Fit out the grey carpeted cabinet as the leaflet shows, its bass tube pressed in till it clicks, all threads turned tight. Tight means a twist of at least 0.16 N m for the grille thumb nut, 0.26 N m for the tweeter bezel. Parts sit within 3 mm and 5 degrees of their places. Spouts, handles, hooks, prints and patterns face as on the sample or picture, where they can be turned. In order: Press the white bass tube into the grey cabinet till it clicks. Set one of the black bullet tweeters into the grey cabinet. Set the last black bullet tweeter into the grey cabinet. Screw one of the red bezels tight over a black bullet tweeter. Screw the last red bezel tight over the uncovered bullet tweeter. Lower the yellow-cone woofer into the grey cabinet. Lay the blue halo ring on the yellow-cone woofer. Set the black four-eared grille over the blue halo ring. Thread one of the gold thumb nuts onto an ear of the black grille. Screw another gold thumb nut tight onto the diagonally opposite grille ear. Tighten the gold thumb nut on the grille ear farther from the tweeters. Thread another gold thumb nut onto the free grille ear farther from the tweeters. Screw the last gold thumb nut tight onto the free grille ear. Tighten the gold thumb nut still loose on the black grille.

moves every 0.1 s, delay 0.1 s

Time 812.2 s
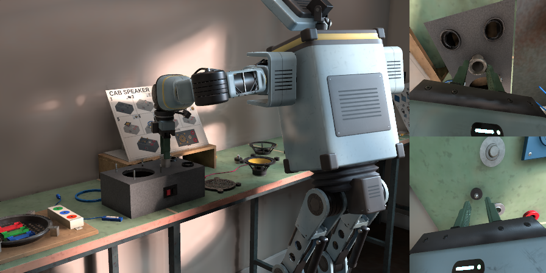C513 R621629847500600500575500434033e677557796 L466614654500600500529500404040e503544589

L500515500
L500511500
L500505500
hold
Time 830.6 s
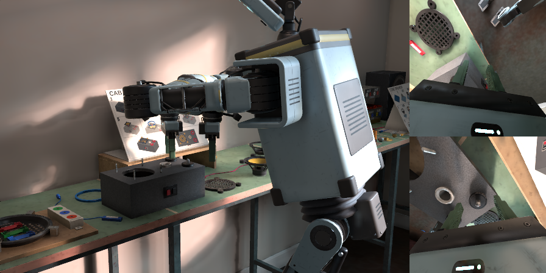C513 R469613673500600500475500597077e533550716 L506611643499600500498500400041e456553585

R523468529500499500500
R533479543500500500500
R540490549500502500500
R543497552500504500500
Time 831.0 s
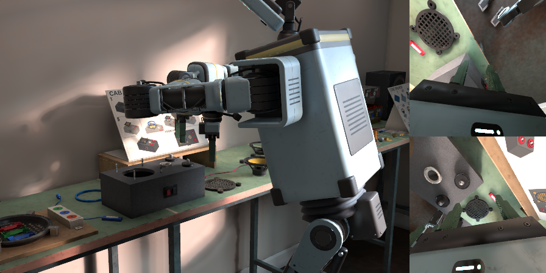C513 R482603689500600500476499597077e546545732 L506611643500600500498500400041e456553585

R543499553500506500500e550496540
R543501552500508499500e552497534
R544502551500510499500e554499530
R546504548500510499500e556501525
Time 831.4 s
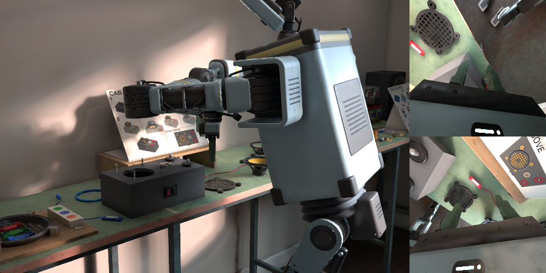C513 R500603712499600500487500599077e569544748 L506611643499600501498500400041e456553585

R549508546500511499500e560503521
R551508543500511500500e562502516
R554512540500512500500
R555514536501512499500
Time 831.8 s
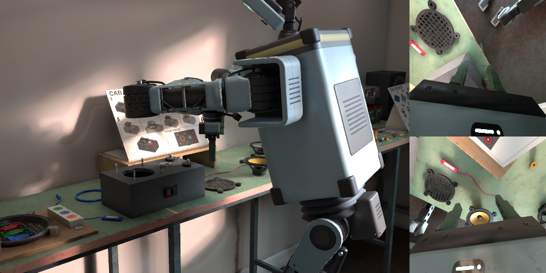C513 R522607730500600500503500600077e596546755 L506611643500600500498500400041e456553585

R556515532501513499500
R558519528500514500500
R559521525500514500500
R560522522500515499500
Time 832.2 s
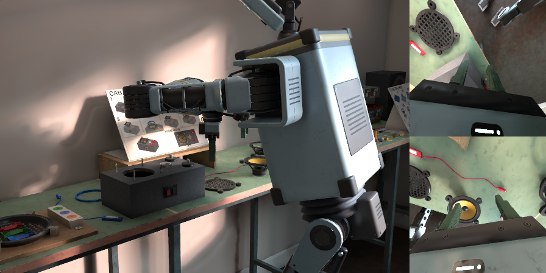C513 R547615743500600500523500597077e623548754 L506611643499600500498500400041e456553585

R560523520500516499500
R560524519500518500500
R559524519501519500500
R558523519501520500500
